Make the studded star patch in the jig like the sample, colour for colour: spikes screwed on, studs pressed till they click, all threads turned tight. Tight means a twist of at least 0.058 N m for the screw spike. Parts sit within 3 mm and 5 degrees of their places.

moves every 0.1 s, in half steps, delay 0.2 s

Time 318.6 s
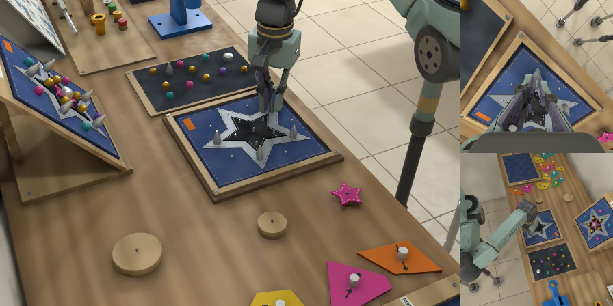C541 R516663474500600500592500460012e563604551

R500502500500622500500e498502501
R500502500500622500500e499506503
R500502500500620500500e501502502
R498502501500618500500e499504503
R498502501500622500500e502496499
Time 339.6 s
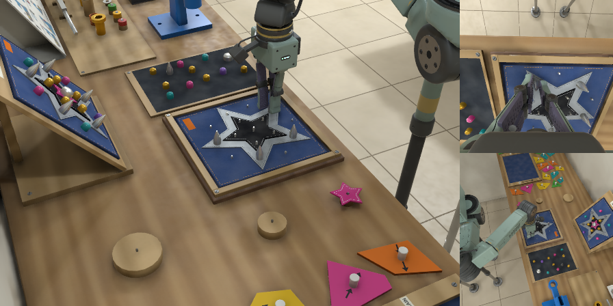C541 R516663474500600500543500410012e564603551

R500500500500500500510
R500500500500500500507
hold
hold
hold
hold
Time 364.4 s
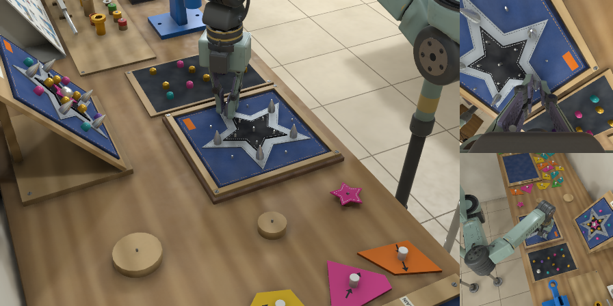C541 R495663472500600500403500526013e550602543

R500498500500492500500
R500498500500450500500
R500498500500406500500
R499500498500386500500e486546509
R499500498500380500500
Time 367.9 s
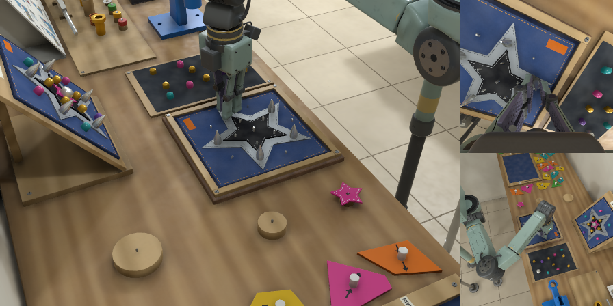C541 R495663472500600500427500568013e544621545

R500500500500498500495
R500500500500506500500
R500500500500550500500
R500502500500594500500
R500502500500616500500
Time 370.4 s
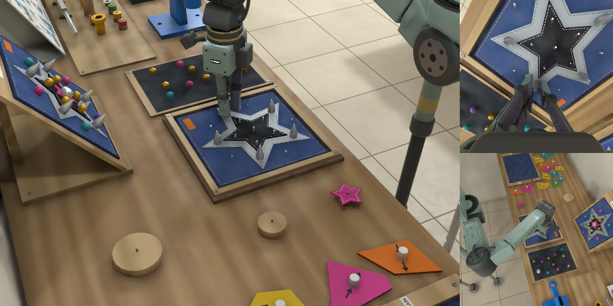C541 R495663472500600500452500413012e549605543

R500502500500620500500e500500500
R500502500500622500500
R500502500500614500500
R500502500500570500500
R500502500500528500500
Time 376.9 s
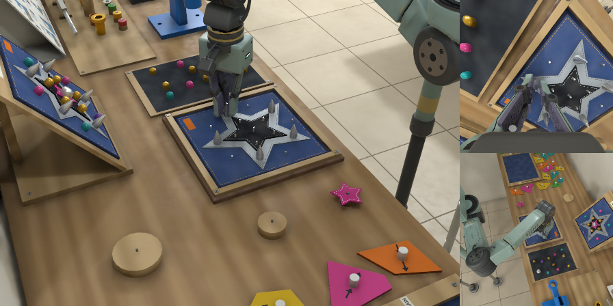C541 R495663472500600500589500455012e550605544

R500500500500586500500e498504501
R500500500500606500500e502496499
R498500501500600500500e498504501
R498500501500564500500
R500502500500524500500
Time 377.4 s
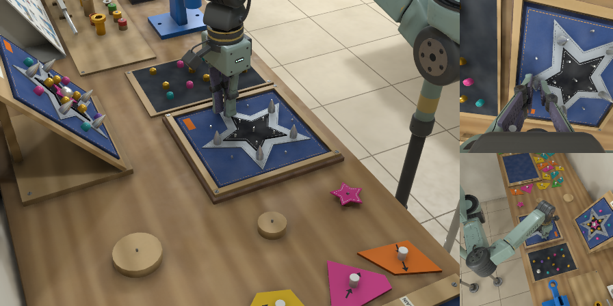C541 R495663472500600500557500418012e550605544

hold
hold
R500502500500500500510
R500500500500500500507
hold
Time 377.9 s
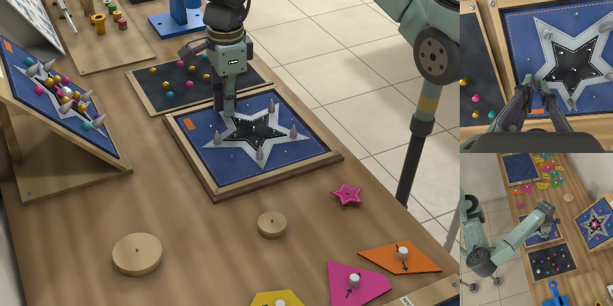C541 R495663472500600500531500405012e549605544

R500500500
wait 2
R500490500
R500478500
R500466500
R502462499500500500540
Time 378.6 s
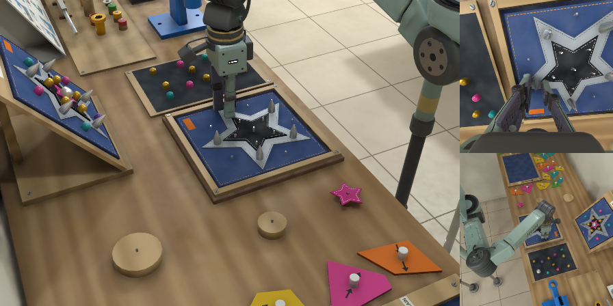C541 R495662472500600500531500405019e550605544

R508470491500504500540
R517480480500508500540
R532486463500514500537e490494488
R548488445500522500500e477510488
R562492431500528500500e471504480
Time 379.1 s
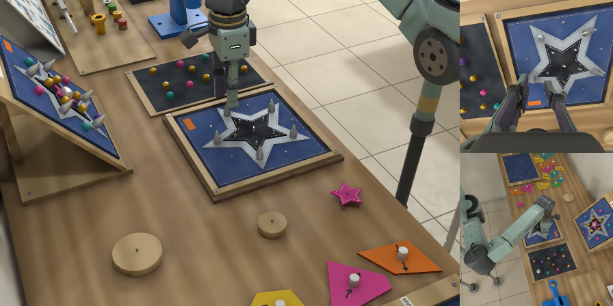C541 R497654470500600500528500404034e550601542

R570494422500532500500e465502473
R576496414499536498500e460490460
R582500408499538498500e449494449
R584504405499538498500e435508438
R584508405499538498500e433504426
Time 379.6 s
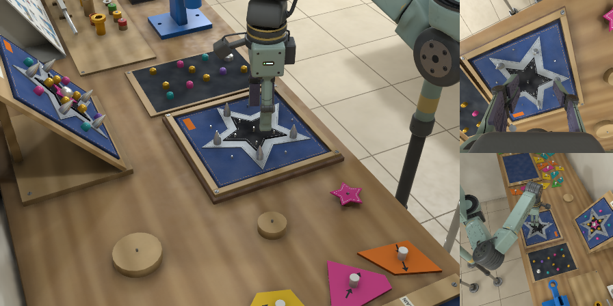C541 R513652451499600500502500400063e542600536

R579510409499536498500e437500419
R575514416498534501500e440506414
R565518426497530499500e447510418
R554522437497526499500e456516424
R538526455499520498500e463526440
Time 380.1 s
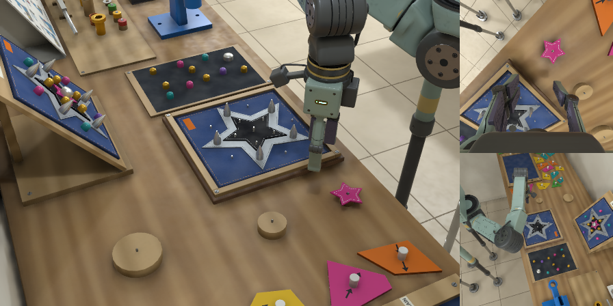C541 R533654428500600501472501404063e526600516

R525526471499512498500e476522461
R510516486
R505506496
hold
hold
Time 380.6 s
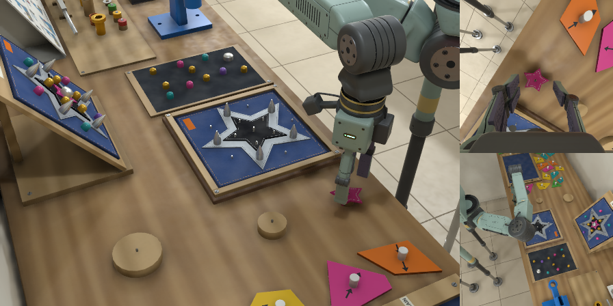C541 R544660416500600500455500411063e518604502

R498512501
R500522500
R499522498
R499516498
hold
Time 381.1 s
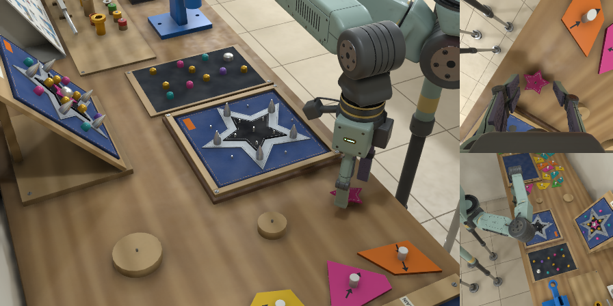C541 R544663416500600500455500411063e517605502

R500502500
R500500500500500500482
hold
hold
hold
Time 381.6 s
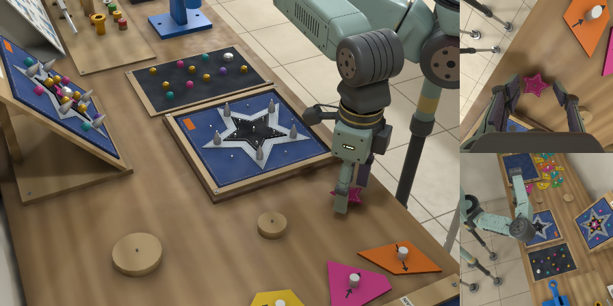C541 R544665415500600500455500411063e517606502

hold
hold
R500500500500500500492
hold
hold
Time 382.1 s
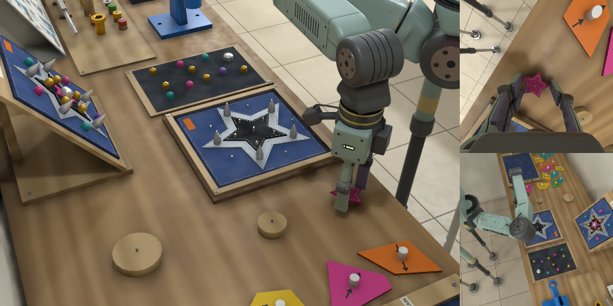C541 R544665415500600500455500411051e517606502

hold
hold
R500482500
R499466503
R490458514500502500500
R477462526
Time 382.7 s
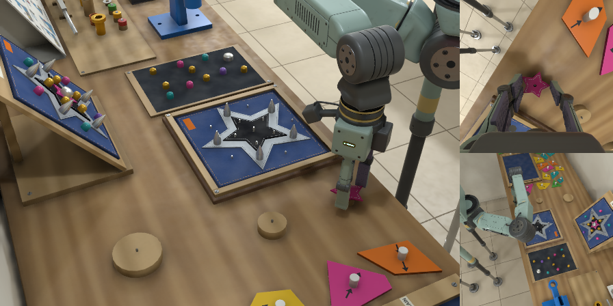C541 R544664415500600500455500411051e517605502

R458466546e520512557
R442474564500502500500e525526574
R427482581e534534584
R419490590503502501500e544528589
R416498595503502501500e560506586
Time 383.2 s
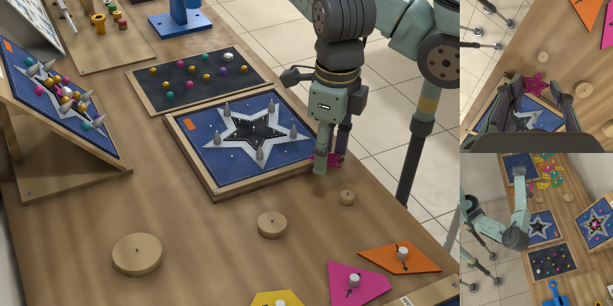C541 R536654425501600499453500411051e522606514

R418504592501504502500e561504577
R423514584e557500562
R434522573e550492545
R450530555503502501500e533502532
R467534535
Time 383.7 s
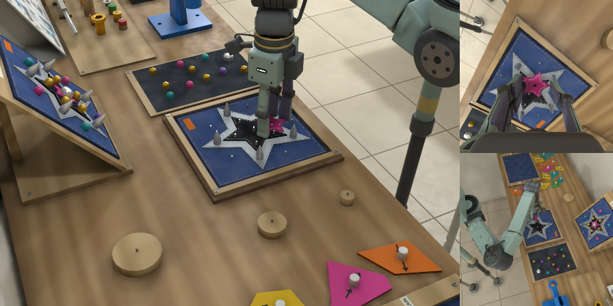C541 R515654449501600499451499413051e537611535

R484524517
hold
hold
hold
R501506497
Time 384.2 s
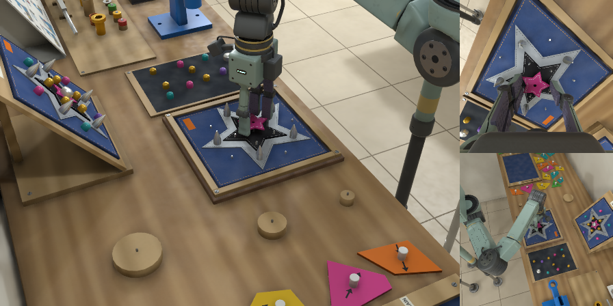C541 R507660458500600500451500413051e541613540

R501512497
R499514498
R499512498
R500512500
R500510500
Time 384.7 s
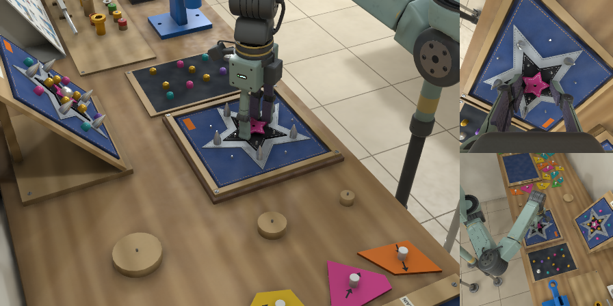C541 R507662457500600500451500413051e541613540

R500506500
hold
hold
R500500500500500500510
R500500500500500500506
hold
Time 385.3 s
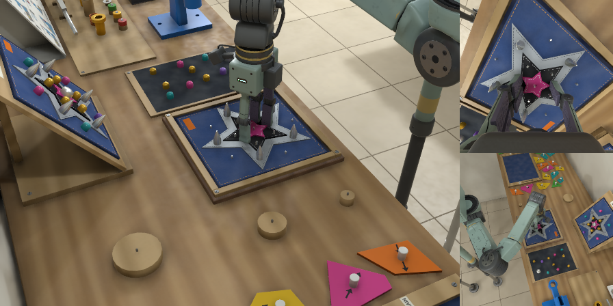C541 R507664457500600500451500413051e541614540

hold
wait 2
R500486500
R501470502500498500472
R497466511500496500500
R495470525500494500500
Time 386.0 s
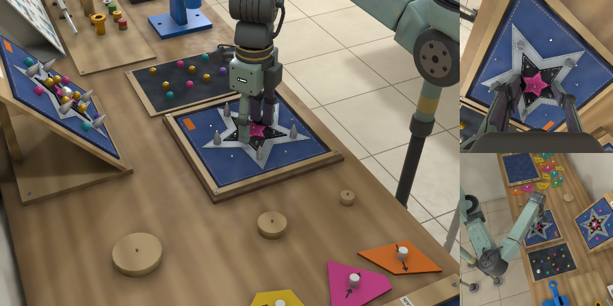C541 R507664457500600500451500413057e541614540

R491476547500490500500e532494524
R489480566500486500500e552482532
R485484586500482500500e562492539
R483488600500480500500e571492541
R482492610500478500500e574494538
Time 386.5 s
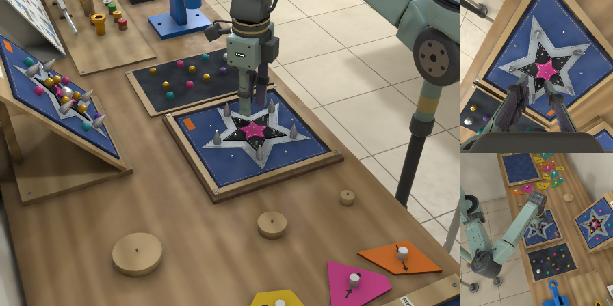C541 R505655467500600500458500409029e548610545

R481496615502476499500e569502535
R480502617502474499500e567496527
R478506618502474499500e560502524
R480510613501476502500e546518521
R482516604501476502500e541514517
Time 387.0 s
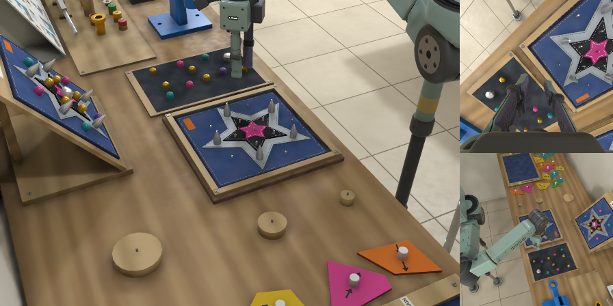C541 R500654496500600499478500402029e567610555

R485520593502480499500e534494508
R488522575502484499500e523500506
R490528555503488501500e514512506
R492532534501492502500
R496518516
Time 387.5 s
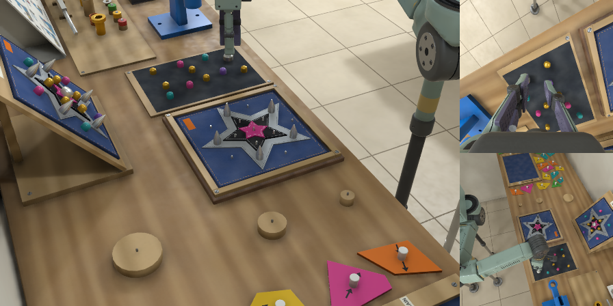C541 R496658523500600499497499400029e578612558

R499508504502498499500
hold
hold
R499510498
R501522497
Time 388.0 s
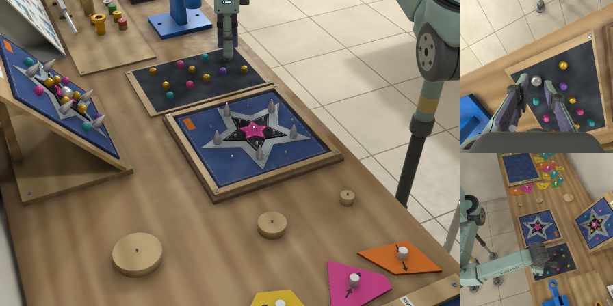C541 R495662528500600500501500400029e578614559

R502522499
R500514500
R500506500
hold
hold
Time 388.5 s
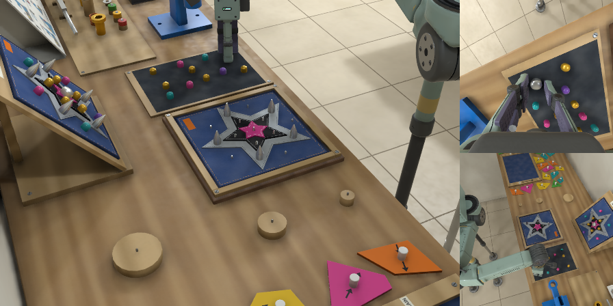C541 R495666527500600500501500400029e579616560

R500500500498500501485
hold
hold
hold
hold
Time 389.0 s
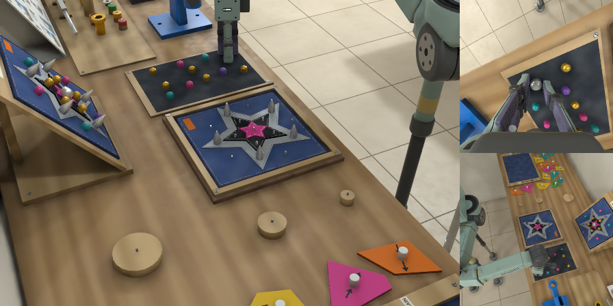C541 R495666527500600499501499400021e579617560

hold
R500500500500500500492
hold
hold
hold
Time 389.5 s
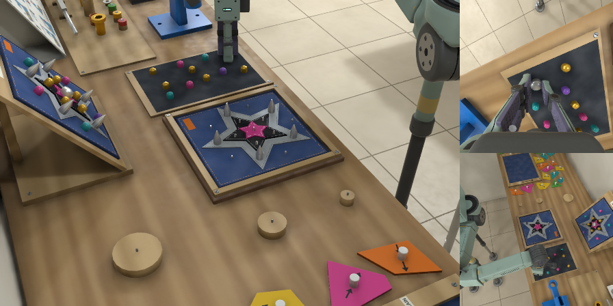C541 R495666527500600499501499400020e579617560

hold
R500482500
R499464498
R503460489
R505468475502502499500
R509476453502504499500
R511478434500504500500
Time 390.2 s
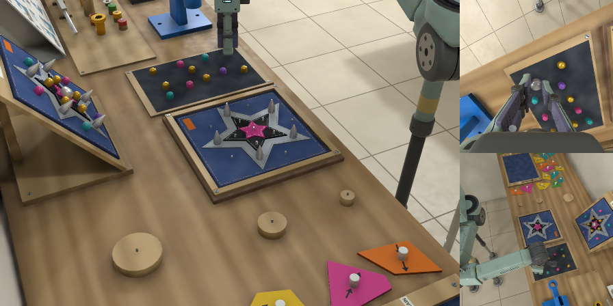C541 R495661527500600499501499400020e579614559

R513482414498506501500
R518486402498506501500
R520490394499506498500
R521494385499508498500
R522498380498508501500
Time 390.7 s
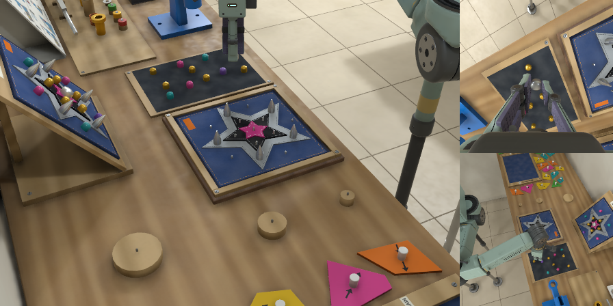C541 R499655507499600500497500400020e574608556

R522502380498508501500
R520504387497508499500e431496467
R518508394497506499500e425514467
R516512409498506501500e434510464
R514514424
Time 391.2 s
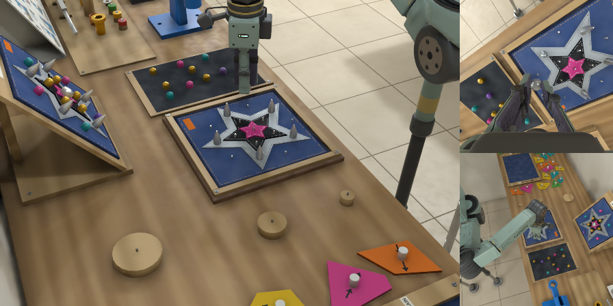C541 R504655477500600501489501401020e559601548

R510516445500504500500
R505518467
R502512485
R501504496498500501500
hold
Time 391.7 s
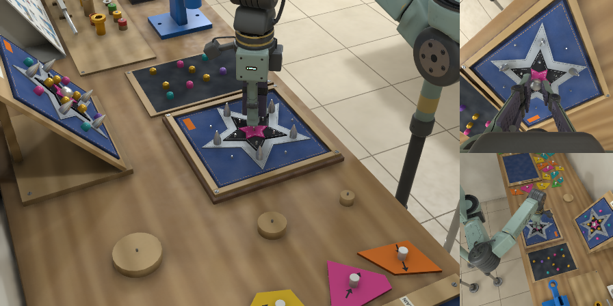C541 R507659459500600501485501401020e547601539

hold
R500500500
hold
R500502500
R500508500
R500512500
R500510500
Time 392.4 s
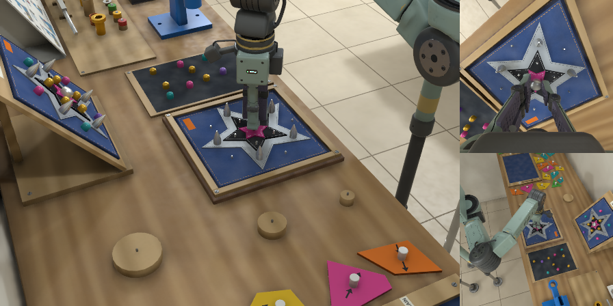C541 R507659458500600500485500401020e546601540

R500508500
R500508500
R500508500
hold
hold
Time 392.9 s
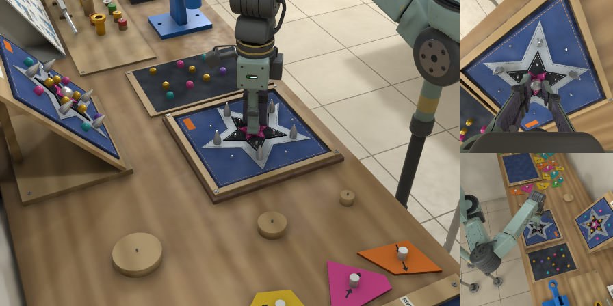C541 R507662458500600500485500401020e546602540

R500504500500500500510
R500504500500500500507
hold
hold
R500492500
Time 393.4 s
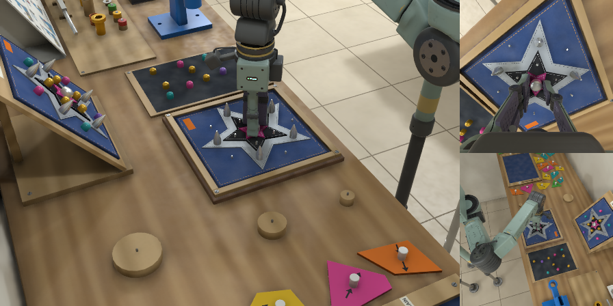C541 R507663458500600500485500401027e546603540

R500478500
R500476500500500500473
R500488500
hold
R500500500
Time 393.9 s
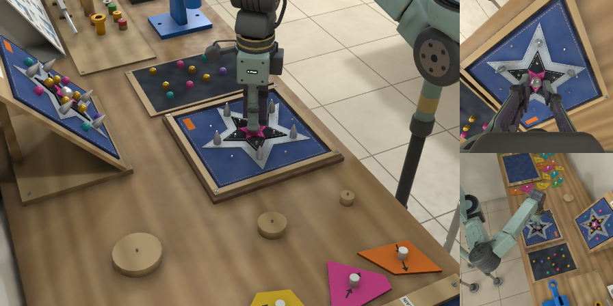C541 R507659458500600500485500401020e546601540

hold
hold
R501502502
R499506504
R500512506
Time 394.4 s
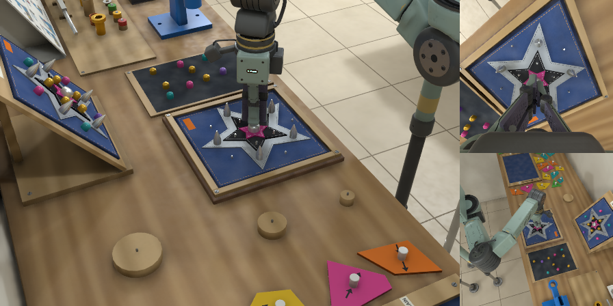C541 R507659458500600500485500401000e546601540

R501516504
R500520500
R500528500
R500532500
hold
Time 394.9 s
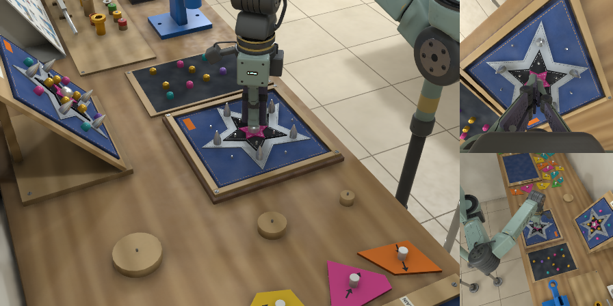C541 R507660459499600500485499401000e547602540

hold
R501508502501500497515
R499486503
R493476513501498497500
R488474529500496500500
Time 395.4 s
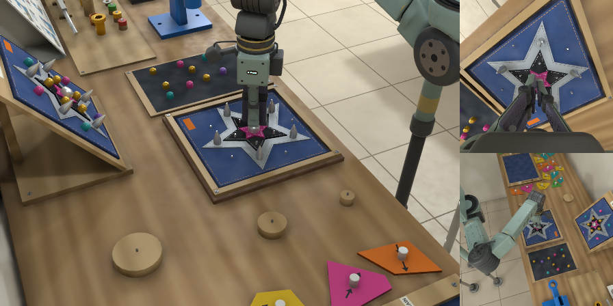C541 R507660459500600500485500401006e547602540

R474480552500494500500
R460486575500492500500
R451492593500488500500
R448498602500486500500
R446506604503486501500
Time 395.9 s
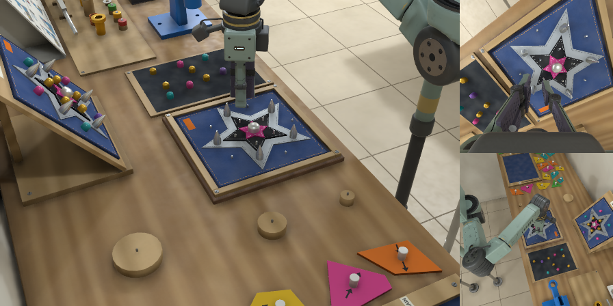C541 R501655472500600499491499400021e552603544

R447510606503486501500
R452516596500488500500
R457522584500490500500
R467528563503492501500
R481530539
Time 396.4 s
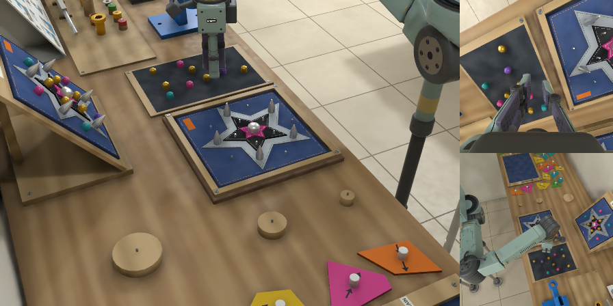C541 R487657499501600499503499400021e559611551

R491520519
hold
hold
R499500498
R499502498
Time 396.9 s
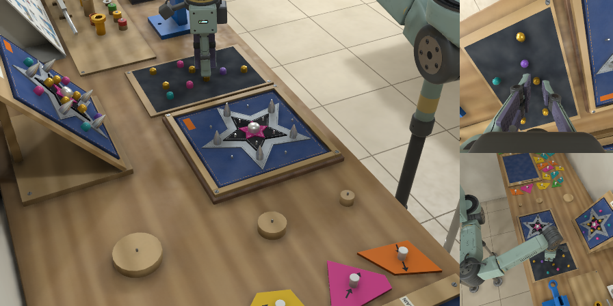C541 R483662507500600500506500400021e560614553

R499512498
R502522499
R502522499
R500514500
R500508500
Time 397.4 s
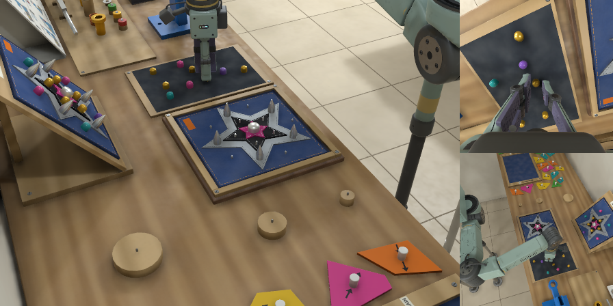C541 R484665506500600500506500400021e560615553

hold
hold
R500498500500498500487
hold
hold
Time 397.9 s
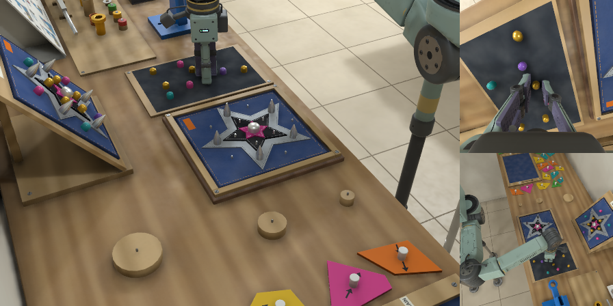C541 R484666506500600500506500400021e560616553

hold
hold
R498502501500500500495
hold
R500500500
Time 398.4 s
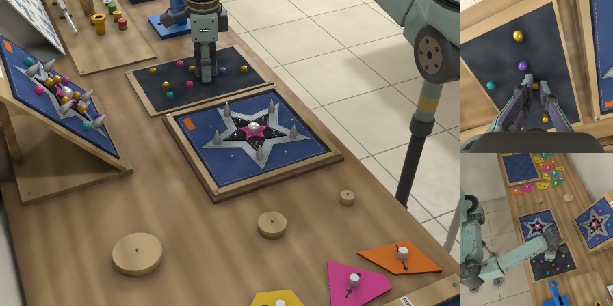C541 R484666506500600500507500400012e560616553

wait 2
R500482500
R501464497e497492497
R505456488e496486495
R513458473
R521464452
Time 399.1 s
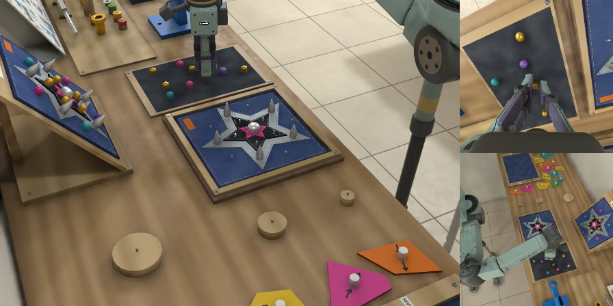C541 R484661506500600500507500400012e560615553

R531470430
R537478411
R544482399
R548486391
R549492389
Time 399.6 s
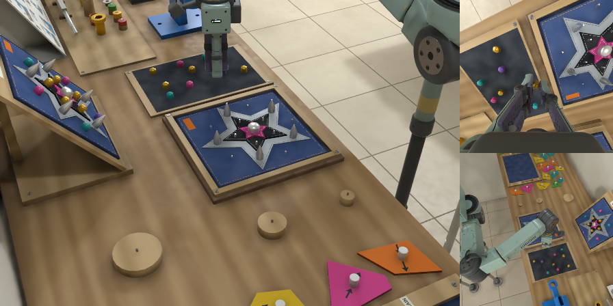C541 R491653489499600501507501400012e557609550

R546498390
R546502392
R541506404
R534510420
R524516442e461516474
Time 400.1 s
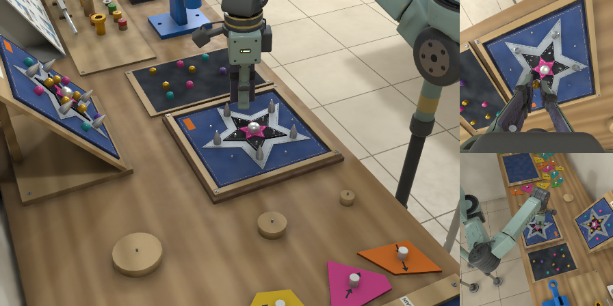C541 R504652460500600501507501400012e547601540

R516516464e462538485
R507512481e477530494
hold
hold
hold
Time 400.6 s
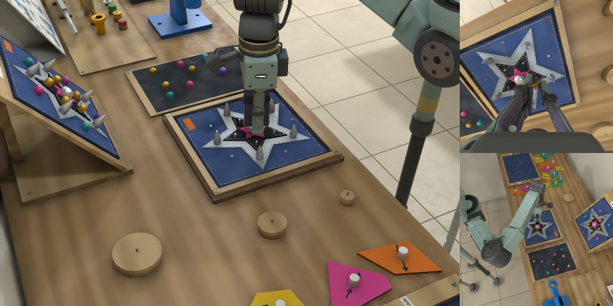C541 R508655448500600500507500400012e538604533

hold
R500512500
R500524500
R500528500
R500522500
R500516500
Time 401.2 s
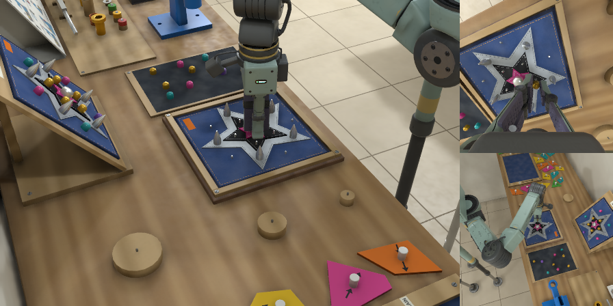C541 R508658448500600500507500400012e537605533

R500514500
R500512500
R500510500
R500506500
hold
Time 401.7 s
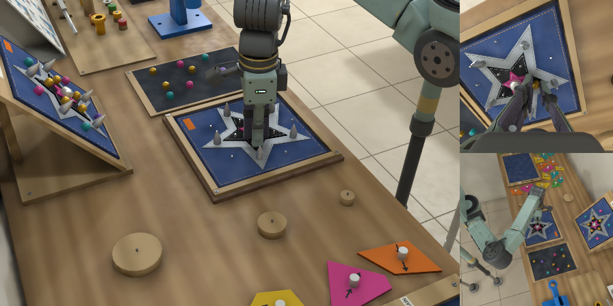C541 R508662448500600500507500400012e537607534

hold
R501504502500500500510
R501504502500500500506
R500502500
hold
R500492500
